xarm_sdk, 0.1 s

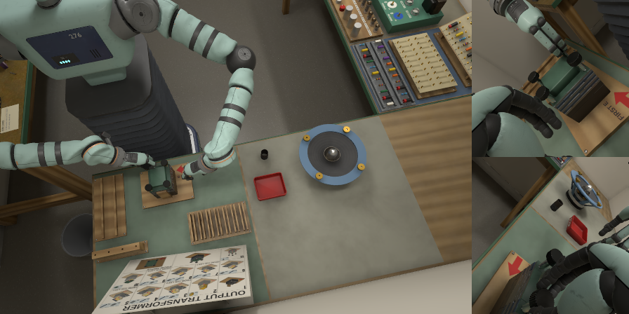R 350 87 139, 1 0 -100, 16 99 0, 17, tips 12 24 104, 20 54 105, 5 55 105. L 433 265 161, 0 0 -100, -1 100 0, 30, tips 13 -18 104, 20 -60 105, 5 -61 105. Base. Camera 780 392 1097, -38 1 -93, 20 98 -7
right.set_servo_cartesian([350.0, 87.5, 138.8, -179.9, 0.6, 170.6])
right.set_gripper_position(183)
right.move_thumb(12.4, 24.5, 104.4)
right.move_index(19.8, 53.7, 105.4)
right.move_middle(5.3, 55.1, 105.1)
left.set_servo_cartesian([432.5, 265.3, 161.0, -179.8, -0.2, -179.5])
left.set_gripper_position(318)
left.move_thumb(13.0, -17.8, 104.0)
left.move_index(20.0, -60.4, 105.4)
left.move_middle(5.4, -60.6, 105.1)
base.move(0.0, 0.0, 0.0)

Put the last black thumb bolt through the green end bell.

right.set_servo_cartesian([349.9, 87.5, 139.5, -179.9, 0.6, 170.6])
right.set_gripper_position(27)
right.move_thumb(12.9, 30.5, 102.9)
right.move_index(19.3, 50.2, 104.4)
right.move_middle(5.2, 51.6, 103.6)
left.set_servo_cartesian([432.4, 252.9, 161.3, -179.8, -0.2, -179.5])
left.set_gripper_position(321)
left.move_thumb(13.2, -17.6, 104.0)
left.move_index(20.1, -60.6, 105.4)
left.move_middle(5.4, -60.3, 105.4)
base.move(0.0, 0.1, 0.0)
